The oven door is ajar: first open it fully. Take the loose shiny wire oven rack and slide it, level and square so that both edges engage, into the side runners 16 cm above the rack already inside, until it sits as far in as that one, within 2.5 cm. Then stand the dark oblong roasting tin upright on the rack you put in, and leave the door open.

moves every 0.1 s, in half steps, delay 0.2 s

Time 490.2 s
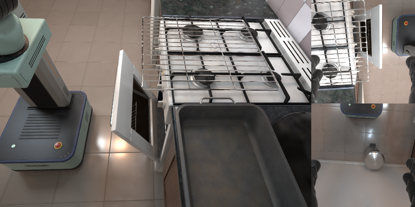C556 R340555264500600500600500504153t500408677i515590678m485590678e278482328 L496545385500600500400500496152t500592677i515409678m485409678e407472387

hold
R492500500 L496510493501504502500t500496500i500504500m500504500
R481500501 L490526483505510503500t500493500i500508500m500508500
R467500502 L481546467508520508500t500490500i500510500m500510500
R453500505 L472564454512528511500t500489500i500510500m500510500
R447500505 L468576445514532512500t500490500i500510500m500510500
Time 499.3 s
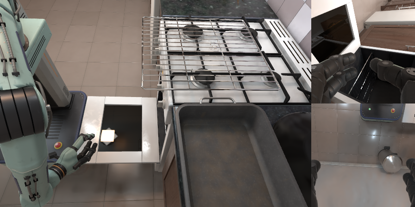C556 R282555269500600500600500504153t500408677i515590678m485590678e246475349 L436695329537543582510410543024t500524676i515477678m485478678e431581296

L547406487531514485500
L548408487531514485500e459478482
L548408487531514483500
L548408489531516483500
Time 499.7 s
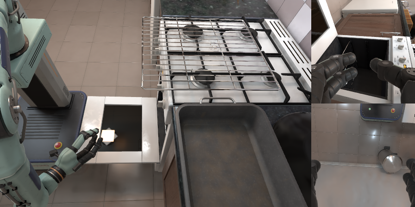C556 R282555269500600500600500504153t500408677i515590678m485590678e246475349 L446675326549522585503403524024t500524676i515477678m485478678e421574291

L546408489531516485500
L546406489531514485500
Re500502500 L547408487529514482500e462484488
L548410491529514484500
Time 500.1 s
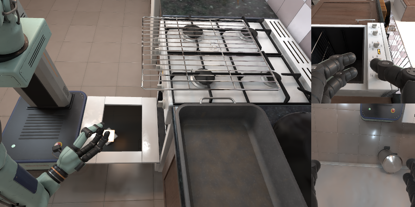C556 R282555269500600500600500504153t500408677i515590678m485590678e246474349 L456655324558500581494400504024t500524676i515477678m485478678e413569287

L549412494526514486500
L547416501524512487500
L547424510519510490500
L549432518512506493500
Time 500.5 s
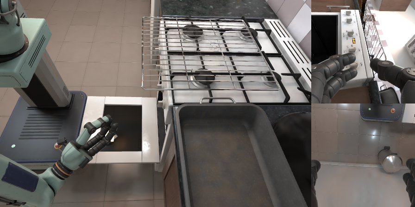C556 R282555269500600500600500504153t500408677i515590678m485590678e246475349 L466636322564479574484402486024t500524676i515477678m485478678e407564285

L549438527508504494500e524462510
L549444535505502497500
L546450538
L538460530
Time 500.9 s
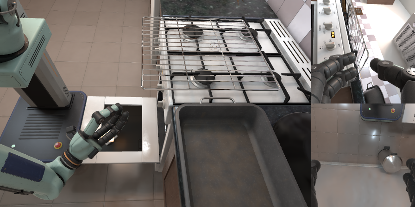C556 R282555269500600500600500504153t500408677i515590678m485590678e246475349 L476621325566468568478405478024t500524676i515477678m485478678e407558286

L528470521
L516484512
hold
hold
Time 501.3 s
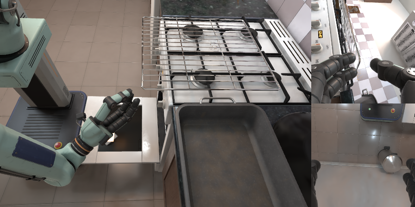C556 R282555269500600500600500504153t500408677i515590678m485590678e246475349 L485612332566468567477405477024t500524676i515477678m485478678e413549289

hold
L511500513
L526500527
L543500544
L555500553
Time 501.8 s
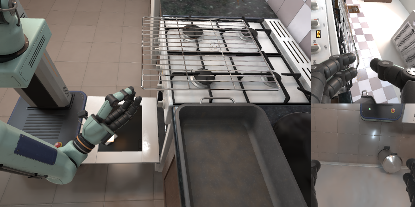C556 R282555269500600500600500504153t500408677i515590678m485590678e246475349 L486612333566468567477405477024t500524676i515477678m485478678e414549290

L561500560e556502524
L559500560e557502527
L551500554e548502524
L541500543e536502519
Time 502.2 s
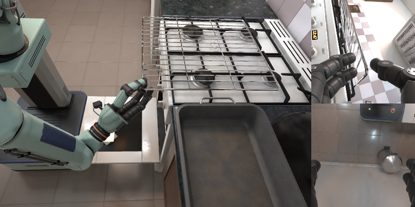C556 R282555269500600500600500504153t500408677i515590678m485590678e246475349 L496612343566467568477406477024t500524676i515477678m485478678e423550293

L533500533e527502515
L525498525e520502511
L513500514e511498507
Le505498503
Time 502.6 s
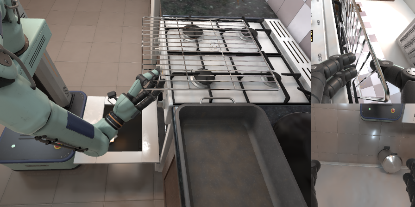C556 R282555269500600500600500504153t500408677i515590678m485590678e246475349 L505612353566467567477406477024t500524676i515477678m485478678e431551297

L500500500
hold
L500500500
Lt500497500i500504500m500503500
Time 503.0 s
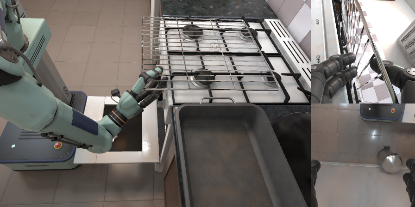C556 R282555269500600500600500504153t500408677i515590678m485590678e246475349 L507612354566468567477405477024t500524676i515477678m485478678e433551298

L500500500500500498500t500495500i500505500m500505500
Li500505500
L500500500502500499500t500495500i500505500m500505500
Lt500495500i500505500m500505500
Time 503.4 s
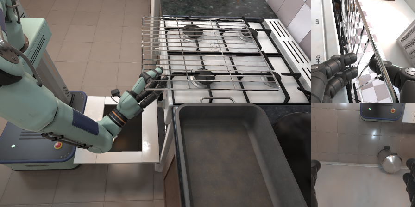C556 R282555269500600500600500504153t500408677i515590678m485590678e246475349 L507612354566467567477406477018t500521676i515481678m485481678e433551298

L500500500502500499500t500501500i500505500m500505500
Lt500502500i500506500m500505500
L500502500502500499500i500506500m500505500
Li500506500m500505500
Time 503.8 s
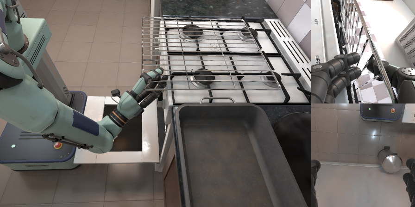C556 R282555269500600500600500504153t500408677i515590678m485590678e246475349 L507612354566466567476406475009t500518677i515486678m485486678e433552298

L500500500502500499500i500505500m500505500
L500500502501500496500t500489496i500508496m500507496
Lt500478490i500515492m500515492
L501494502503500497500t500471485i500522488m500522488
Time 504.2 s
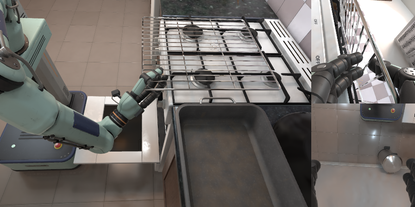C556 R282555269500600500600500504153t500408677i515590678m485590678e246475349 L507612354566464566475407474007t500520677i515491679m485490679e432553298

L502486500505500497500t500475487
L498474501505500495500i500522488
L494460500508500492500
L484452500
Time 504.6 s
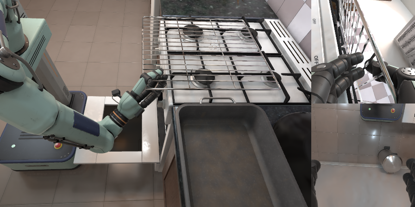C556 R282555269500600500600500504153t500408677i515590678m485590678e246475349 L507611354566464566475407474000t500514675i515492677m485492677e432553297

L473446500508500492500
L467448502
L469458501
L480474499
